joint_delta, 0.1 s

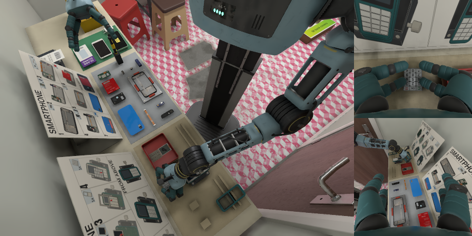R joints -42 35 64 120 115 -92 29, 303 -394 336, 49 70 -52, 80 -59 -5, 112, tips 19 -66 131, 19 66 131, -19 66 131, -19 -66 131. L joints 21 6 -43 67 11 -42 103, 549 13 10, 54 -29 -79, -46 -89 0, 16, tips 19 17 108, 19 -15 107, -19 -20 109, -19 20 109. Torso joints 829. Base. Camera 555 103 736, -35 -25 -90, -54 84 -3

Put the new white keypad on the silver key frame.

R500500500500500500500500 L492514506559501457503499t500500500i500500500m500504498r500496498 B500500500
